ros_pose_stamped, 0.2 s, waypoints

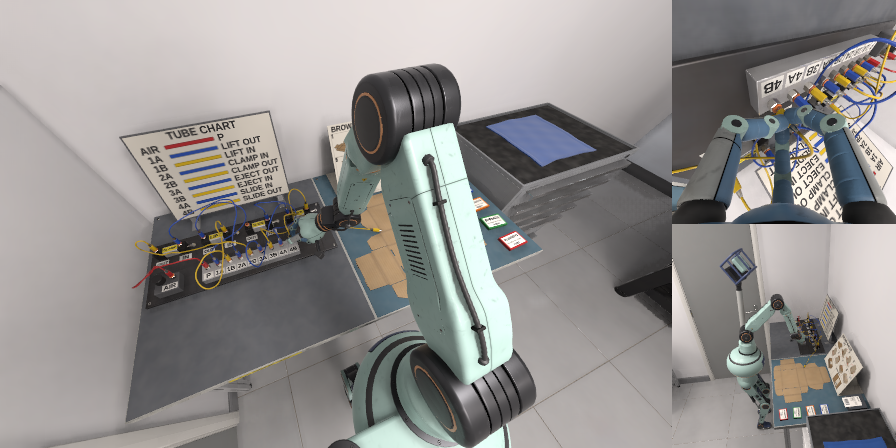R 488 178 69, 36 63 -69, 34 61 72, 0, tips 0 -2 139, 10 3 144, -10 3 143. Base. Head -20 53. Camera 38 184 709, 56 -21 -80, -34 -94 0
pose: {position: {x: 0.4879, y: 0.1783, z: 0.0688}, orientation: {x: 0.233, y: 0.890, z: 0.378, w: 0.101}}
gripper: {position: 0.0000}
thumb: {thumb_x: 0.0000, thumb_y: -0.0024, thumb_z: 0.1392}
index: {index_x: 0.0098, index_y: 0.0028, index_z: 0.1436}
middle: {middle_x: -0.0101, middle_y: 0.0031, middle_z: 0.1434}
base: {forward: 0.0000, left: 0.0000, turn_left: 0.000}
head: {pan: -0.350, tilt: 0.926}

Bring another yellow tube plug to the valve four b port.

pose: {position: {x: 0.4878, y: 0.1786, z: 0.0647}, orientation: {x: 0.234, y: 0.892, z: 0.375, w: 0.099}}
gripper: {position: 0.0271}
thumb: {thumb_x: 0.0000, thumb_y: 0.0133, thumb_z: 0.1273}
index: {index_x: -0.0231, index_y: -0.0131, index_z: 0.1134}
middle: {middle_x: 0.0220, middle_y: -0.0127, middle_z: 0.1139}
base: {forward: 0.0002, left: -0.0005, turn_left: 0.000}
head: {pan: -0.343, tilt: 0.926}
